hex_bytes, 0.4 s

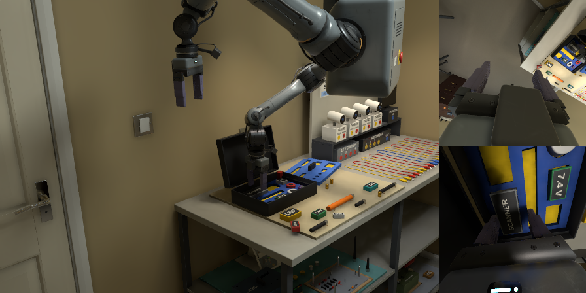R 126 720 1785, 0 100 0, 67 0 -74, 61. L -99 258 1334, 0 100 0, 44 0 90, 94. Base. Camera 803, -1 29 96, 100 4 0

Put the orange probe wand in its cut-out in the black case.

A73B536F77EE7FB8009CC800800800800800800000800800800
